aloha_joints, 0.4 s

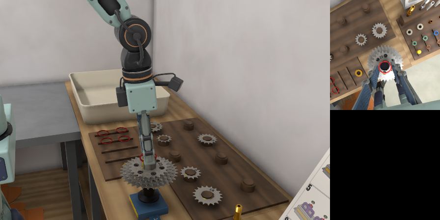R joints 55 15 38 129 -16 32 7, 395 -130 173, 12 -3 -99, -20 -98 0, 41. Torso joints 436. Base. Camera 171 -753 574, 36 84 -41, 93 -38 3
[0.957, 0.268, 0.663, 2.258, -0.285, 0.567, 0.114, 0.29, 0.436, 0.000, 0.000, 0.000]

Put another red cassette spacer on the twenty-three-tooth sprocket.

[0.942, 0.279, 0.653, 2.251, -0.301, 0.565, 0.131, 0.24, 0.436, 0.000, 0.000, 0.000]
